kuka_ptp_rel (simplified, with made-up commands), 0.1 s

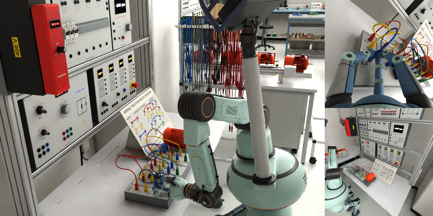R joints -67 57 127 -97 88 -91, 301 249 82, 94 -27 -21, -24 -96 15, 4, tips 0 -20 145, 5 1 146, -4 2 146. Torso joints 219. Base. Camera -141 1335 881, 33 -87 -36, -94 -34 -3

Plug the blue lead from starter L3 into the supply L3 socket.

GRIP(25.6)
